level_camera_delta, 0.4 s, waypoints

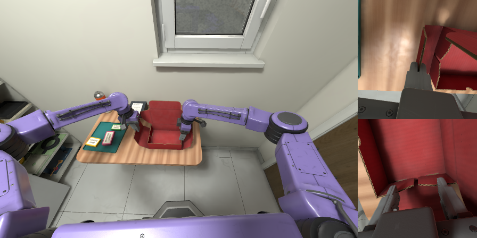R 18 601 396, -18 98 2, 4 -1 100, 66. L -237 567 402, 14 99 -1, 99 -14 -3, 2. Base. Camera 675, 0 77 64, 100 0 0

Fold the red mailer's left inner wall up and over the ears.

R501510500499500499501 L543481501500500496499 B500500500
